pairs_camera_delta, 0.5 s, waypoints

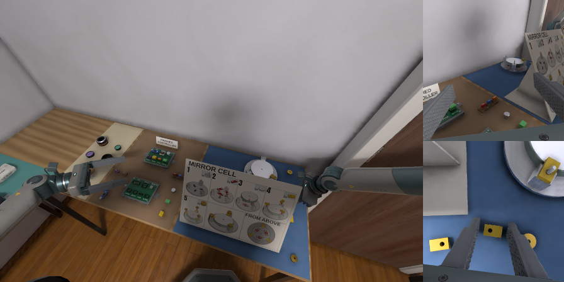R 353 268 823, -29 53 80, 45 -66 60, 44. L -355 114 703, 91 -18 38, 41 51 -76, 128. Base. Camera 1569, 0 -67 -74

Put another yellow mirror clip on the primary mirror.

R: position x=+0 y=+0 z=+0 rotation rx=-0.2 ry=+0.0 rz=+0.1 grip=-44 | L: position x=+0 y=+0 z=-1 | base forward=+0 left=+0 turn_left=+0.0
